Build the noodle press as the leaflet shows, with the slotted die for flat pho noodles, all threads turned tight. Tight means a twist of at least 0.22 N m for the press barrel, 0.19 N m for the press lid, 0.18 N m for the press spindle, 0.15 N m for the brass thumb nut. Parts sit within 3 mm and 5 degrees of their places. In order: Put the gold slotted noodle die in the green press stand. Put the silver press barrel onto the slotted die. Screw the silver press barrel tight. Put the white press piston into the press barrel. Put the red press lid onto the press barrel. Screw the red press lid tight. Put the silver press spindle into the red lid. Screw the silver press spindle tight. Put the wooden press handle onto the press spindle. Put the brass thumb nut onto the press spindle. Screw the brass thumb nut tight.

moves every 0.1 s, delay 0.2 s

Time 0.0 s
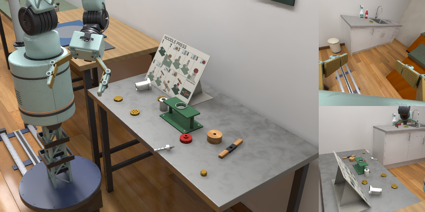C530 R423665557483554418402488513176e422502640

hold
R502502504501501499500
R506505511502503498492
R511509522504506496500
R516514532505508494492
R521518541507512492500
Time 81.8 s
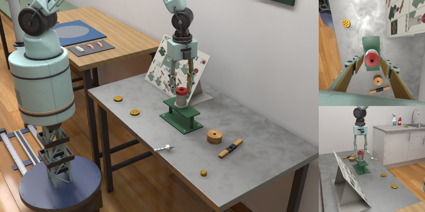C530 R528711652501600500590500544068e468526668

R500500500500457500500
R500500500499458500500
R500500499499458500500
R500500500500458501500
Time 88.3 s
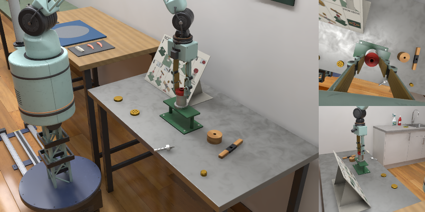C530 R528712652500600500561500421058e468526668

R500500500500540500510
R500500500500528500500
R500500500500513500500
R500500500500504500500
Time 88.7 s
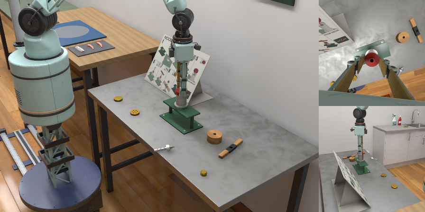C530 R528712652500600500506500400058e469526668

hold
hold
hold
hold
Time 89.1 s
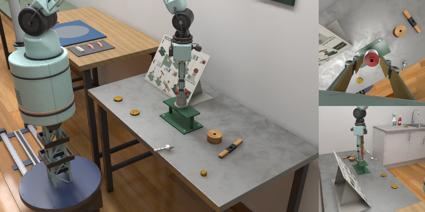C530 R528712652500600500493500400069e469526668

R500500500500484500500
R500500500500469500500
R500500500500462500500
R500500500500462500500
R500500500500462500500
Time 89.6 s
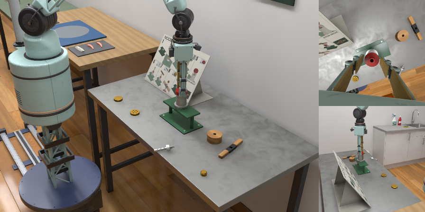C530 R528712652500600500514500401069e469526668

R500500500500462500500
R500500500500462500500
R500500500500462500500
R500500500500463500500
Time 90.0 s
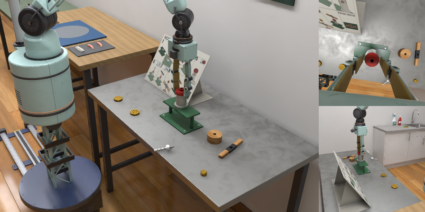C530 R528712652500600500564500423069e469526668

R500500500500463500500
R500500500500462500500
R500500500500464500476
R500500500500476500500
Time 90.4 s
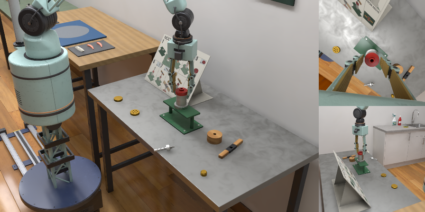C530 R528712652500600500595500468069e469526668

R500500500500488500500
hold
R499500500500499500500
hold
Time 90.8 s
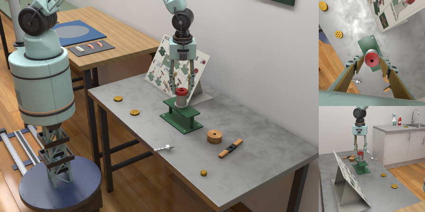C530 R528712652500600500600500504059e468526668

hold
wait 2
R499500500500516500500
R499501500500533500500
R499501500500541500500
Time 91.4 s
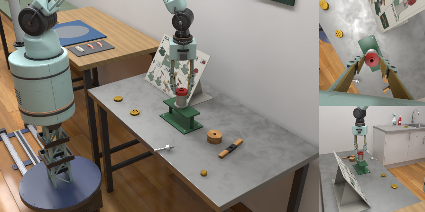C530 R528712652500600500600500505058e468526668

R499501500500541500500
R499501500500541500500
R499501500500540500500
R499501500500536500500
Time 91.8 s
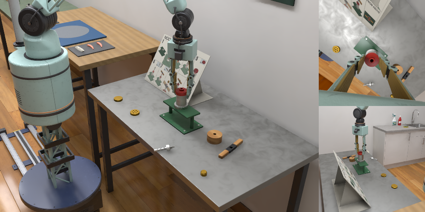C530 R528712652500600500590500456058e469526668

R499501500500532500500
R499501500500530500500
R499500500500529500500
R500500500500524500500
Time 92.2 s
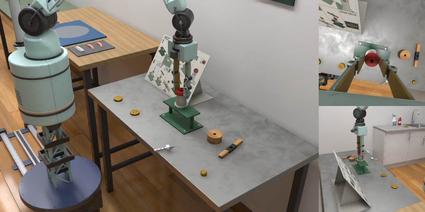C530 R528712652500600500558500418059e469526668

R500500500500517500500
R500500500500512500500
R500500500500511500500
R500500500500508500500
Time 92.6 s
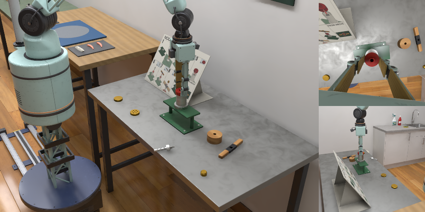C530 R528712652500600500530500405058e469526668

R500500500500505500500
R500500500500504500500
hold
R500500500500504500500
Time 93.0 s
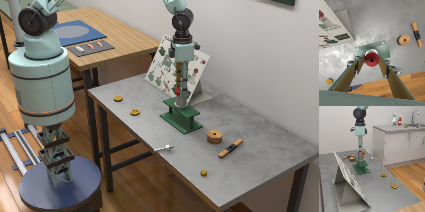C530 R528712652500600500521500402058e469526668

hold
R500500500500504500500
R500500500500504500500
hold
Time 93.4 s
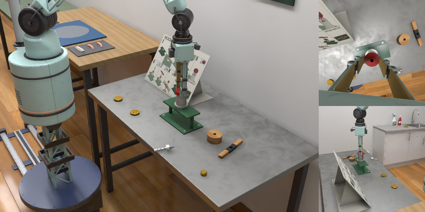C530 R528712652500600500519500402058e469526668

R500500500500503500500
hold
hold
R500500500500502500519
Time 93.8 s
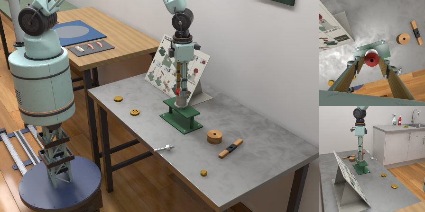C530 R528712652500600500517500401058e469526668

hold
hold
hold
R500499500
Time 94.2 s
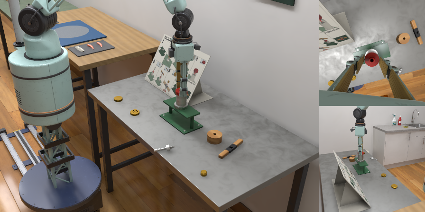C530 R528712652500600500516500401069e469526668

R500492500
R500485498500499500500
R500482490500490502500
R499485480500479504496
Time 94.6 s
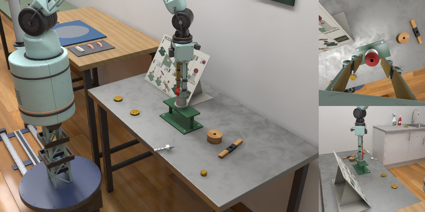C530 R528711652500600500515500401078e468526668

R499489471501469506500
R498491465502464507494
R498493461502461508500
R498495460503461509497
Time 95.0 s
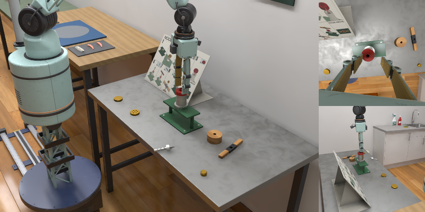C530 R527704645496600500540501409074e465524665

R498496461504460509500
R498499461504461509500
R498503463505461510500
R499508465507461511496
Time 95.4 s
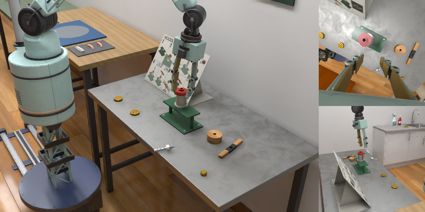C530 R527702629485599500582513445069e467529656

R499515468509460512500
R498520472511460512500
R498525476512460512497
R499528478513461513495
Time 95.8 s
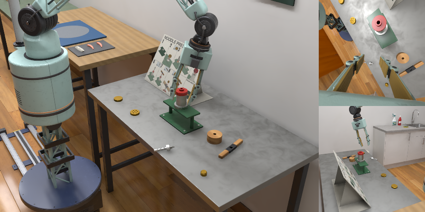C530 R526704615471596499596529499065e474539648

R499530480515461513500
R499531481517462514500
R499533482518463514500
R499535484519464514495
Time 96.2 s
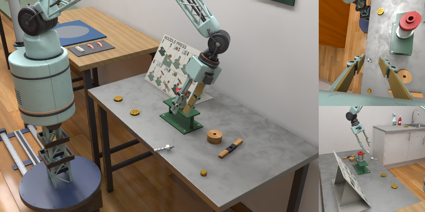C530 R526715605455589498573538556060e485558641

R499536485521465514500
R499536485521467514500
R498534487520471513500
R496531490518475511500
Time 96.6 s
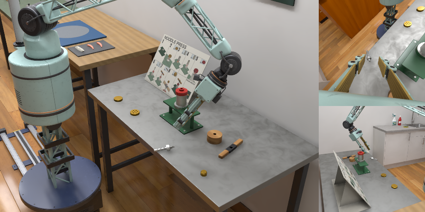C530 R525728598440580496527525593055e495582637

R493525493512484507500
R491520496505492503500
R492512498
R495506500
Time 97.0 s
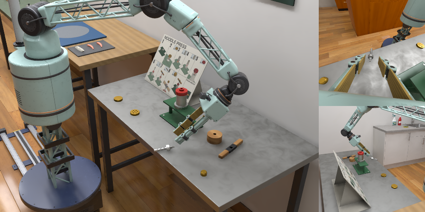C530 R524740593430571494492500600055e501603634

R498502500
hold
hold
hold
